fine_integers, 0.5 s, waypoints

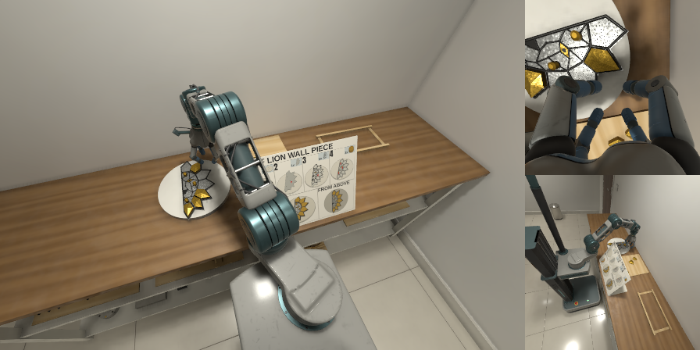R 676 179 80, -1 1 -100, 51 -86 -2, 55, tips 0 -37 158, 37 0 157, 0 37 158, -37 0 158. Base. Camera 12 141 741, 59 -19 -79, -30 -95 0
67569,17936,7957,-30159,-8229,56,5518,0,-3721,15761,3713,0,15734,0,3697,15783,-3713,0,15785,0,0,0

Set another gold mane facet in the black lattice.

69520,5221,8735,-26428,-16950,-75,5555,0,-3784,15737,3728,0,15728,0,3710,15777,-3727,0,15780,1,0,3
